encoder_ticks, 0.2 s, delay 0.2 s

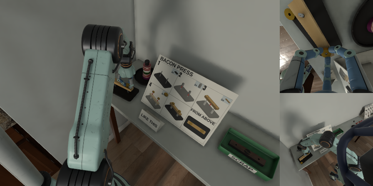R joints -18 40 86 -3 47 88, 527 178 81, 0 0 -100, 38 -92 0, 20, tips 0 -18 145, 17 6 145, -13 12 145. Torso joints 283. Base. Camera -71 -189 811, 59 29 -76, 43 -90 -1
1841,2499,3027,2013,2585,3044,20,0,-18,145,17,6,145,-13,12,145,283,0,0,2048

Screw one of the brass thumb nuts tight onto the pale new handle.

1841,2496,3030,2013,2585,3149,21,1,10,127,-21,-7,116,15,-18,116,283,0,0,2048
